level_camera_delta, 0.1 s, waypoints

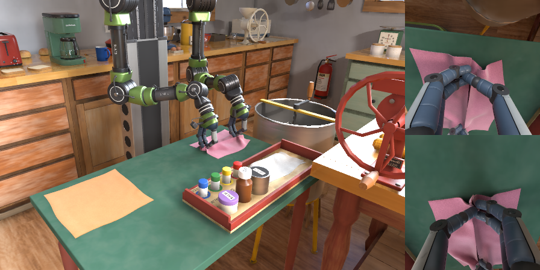R 33 564 1136, 0 100 0, -67 0 74, 0, tips 0 0 140, 12 13 145, -12 11 144. L 172 565 1261, 0 100 0, 71 0 -71, 0, tips 0 -9 138, 12 -11 144, -12 -11 144. Base. Camera 582, 1 41 91, 100 -2 0

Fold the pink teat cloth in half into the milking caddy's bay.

R500491499500500499500t500511494i500486494m500486494 L500490500500500499500t500490494i500511496m500512495 B500500500
